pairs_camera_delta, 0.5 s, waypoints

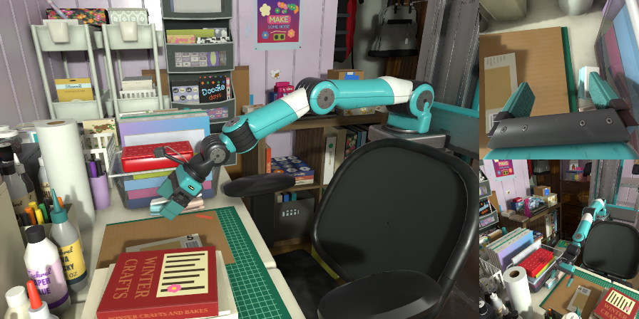R -192 112 854, -69 72 11, -29 -42 86, 94. Camera 458, -2 -94 -35

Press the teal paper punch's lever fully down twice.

position x=+1 y=+13 z=+5 rotation rx=+0.0 ry=+0.0 rz=-0.1
